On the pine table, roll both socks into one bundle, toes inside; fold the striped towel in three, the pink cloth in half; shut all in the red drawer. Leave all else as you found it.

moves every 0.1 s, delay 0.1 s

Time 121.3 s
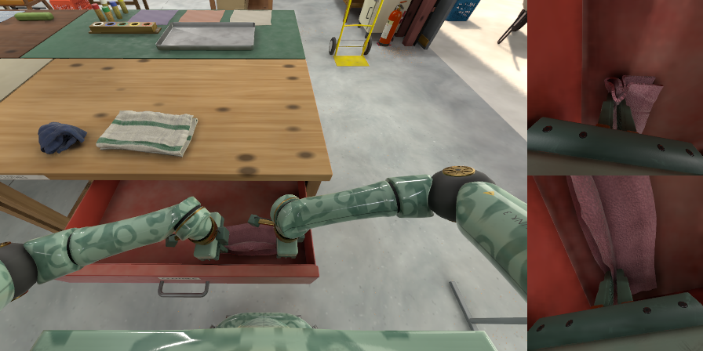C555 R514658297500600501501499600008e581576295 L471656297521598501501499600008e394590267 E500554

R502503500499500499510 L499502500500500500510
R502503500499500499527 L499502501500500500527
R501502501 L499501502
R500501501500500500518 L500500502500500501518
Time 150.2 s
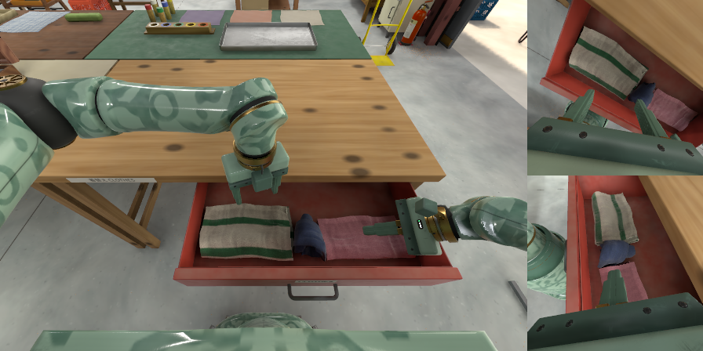C555 R560624291433572519501475597000e637546234 L496599309500600500594500534072e423544307 E500554

R488503459515499500500
R489502464513500501500e497470524 Le500499500
R493502472510501500500e497487518
R494503474509501499500
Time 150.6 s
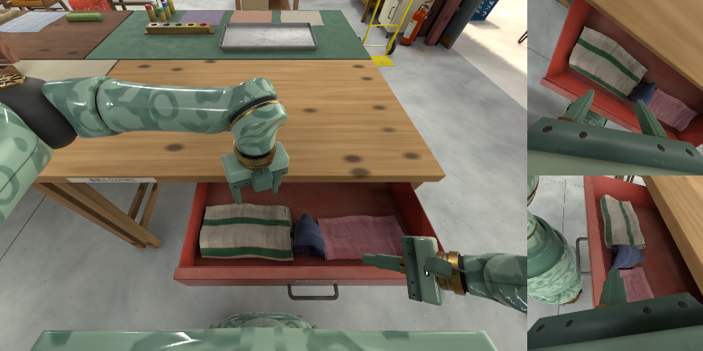C555 R556625276433567532500457590000e636532243 L496599309500600500594500534072e423544307 E500554

R495506469507500500500
R497512460505500500500
R498524466
R499539484501500500500
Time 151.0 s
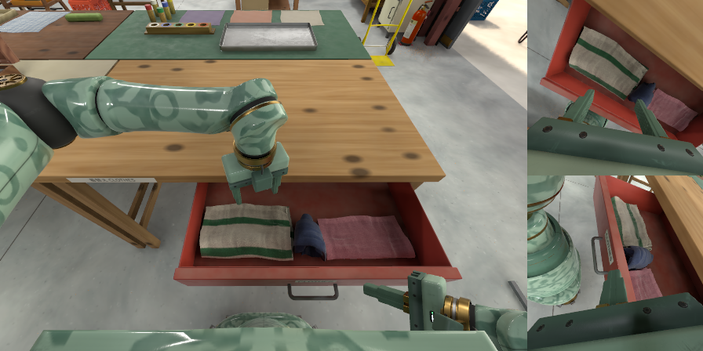C555 R554631261433564537500450587000e637540236 L496599309500600500594500534072e423544307 E500554

R501543502501500500500
R501533516502500500500
R501520527504500499500
R502507534507501499500
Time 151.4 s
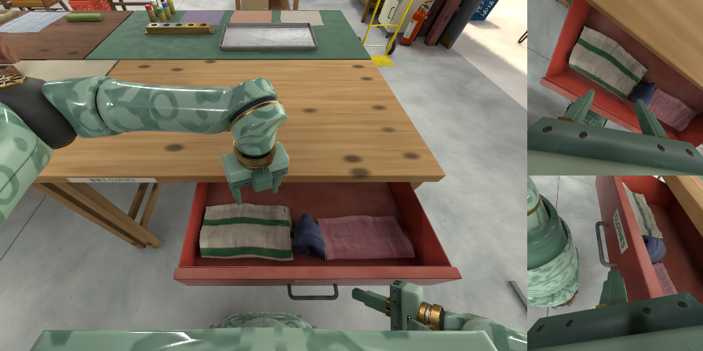C555 R553646267433563540500447585000e634559221 L496599309500600500594500534072e423544307 E500554

R501501540510502499500e491523492
R502500551513504498500
R503499552514507496500
R504499552516509495500
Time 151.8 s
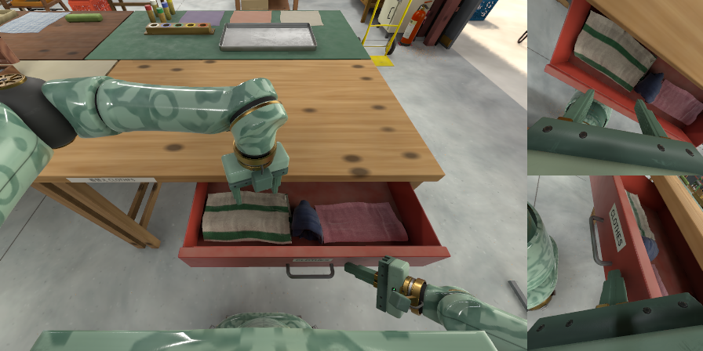C555 R553647285437558552501434575000e627572213 L496599309500600500594500534072e423544307 E500554

R504498548517509495500
R505497550517509495500
R505496549517509494500
R506495549518510494500
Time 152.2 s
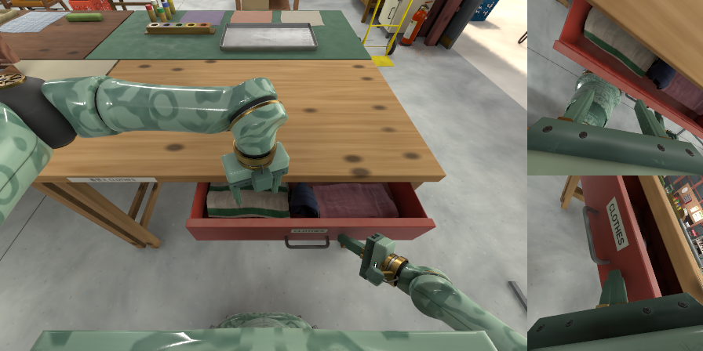C555 R553647303448548570502419558000e612590207 L496599309500600500594500534072e424544307 E500554

R506494548518510495500
R506493548518509495500
R507493548518509495500
R507493545516508496500
